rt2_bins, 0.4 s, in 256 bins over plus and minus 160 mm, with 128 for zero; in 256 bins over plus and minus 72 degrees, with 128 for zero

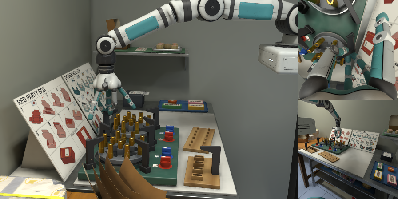R 767 174 161, -3 -4 -100, 70 -71 1, 6, tips 0 -11 146, 96 -31 142, 6 9 146, -6 9 146, -96 -31 142. Base. Camera 497 1464 525, 9 -97 -24, -100 -9 2

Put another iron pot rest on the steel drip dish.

0 126 128 120 128 127 129 255 128 128 128 128 128 128 128 128 128 128 128 128 128 128 128 128 128 128
